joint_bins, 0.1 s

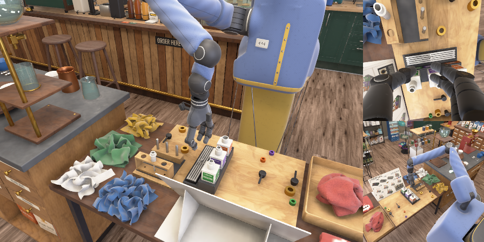R joints 116 26 -124 102 -66 21 -7, 764 -133 179, -6 -1 -100, -98 18 5, 32, tips 0 -28 176, 15 27 178, -15 27 178. Torso joints 644. Base. Camera 1486 165 803, -74 -38 -56, -45 89 -1

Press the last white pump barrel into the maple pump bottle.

128 132 124 122 129 129 118 55 128 128 128 128 128 128 128 128 128 129 128 128 128
